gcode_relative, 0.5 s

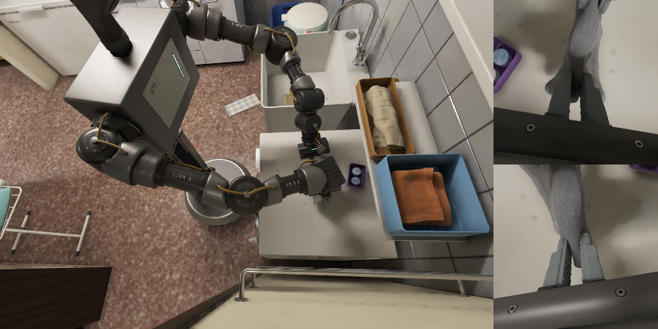R 676 -131 153, 18 7 -98, 92 35 19, 12. L 641 -35 155, 35 -48 -80, -92 -35 -19, 12. Base. Camera 546 -422 1042, -20 36 -91, 97 23 -12

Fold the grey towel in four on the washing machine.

T1 G91 G1 X8.6 Y3.5 Z-3.1 A1.1 B-2.8 C-3.0 S9.3
T2 G91 G1 X12.6 Y5.4 Z-2.5 A1.1 B-3.2 C-3.0 S9.7
